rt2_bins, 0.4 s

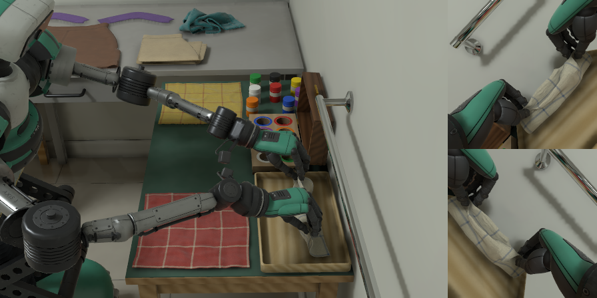R 781 -216 73, 49 -1 -87, 84 26 48, 0, tips 15 38 125, 19 52 126, 3 51 127, -13 47 122, -28 49 109. L 777 -40 75, 50 -1 -87, -84 26 -48, 0, tips 16 -38 125, 23 -53 126, 4 -52 126, -13 -48 122, -28 -49 110. Base. Camera 614 -1098 898, -1 82 -58, 100 0 -2

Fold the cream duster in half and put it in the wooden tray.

0 113 128 113 128 134 128 255 128 128 128 128 128 128 128 128 128 128 128 128 128 128 128 113 128 114 129 133 128 255 128 128 128 128 128 128 128 128 128 128 128 128 128 128 128 128 128 128
